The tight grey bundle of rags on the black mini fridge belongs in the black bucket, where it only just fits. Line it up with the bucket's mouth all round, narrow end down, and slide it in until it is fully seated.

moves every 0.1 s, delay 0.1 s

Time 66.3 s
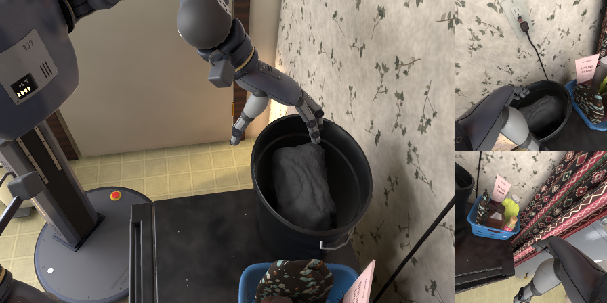C551 R458626279500600500587500450096t515488623i521606624m504606625r487607622l472604602e367618289 L521622356502598479400500495096t515519620i521388621m504387622r487387618l472389597e486591444

hold
hold
hold
hold
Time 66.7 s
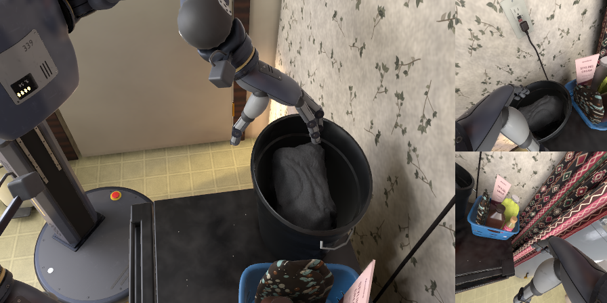C551 R458626279500600500587500450096t515488623i521606624m504606625r487607622l472604602e367618289 L521622356501598479400500495096t515519619i521388621m504387622r487387618l471389597e486591444

hold
hold
hold
hold
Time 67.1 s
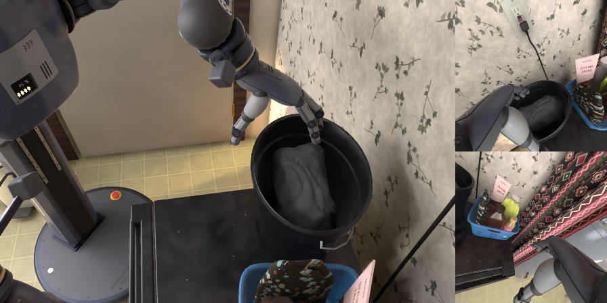C551 R458626279500600500587500450096t515488623i521606624m504606625r487607622l472604602e367618289 L521622356501598479400500495096t515519619i521388621m504387622r487387618l471389597e486591444

done
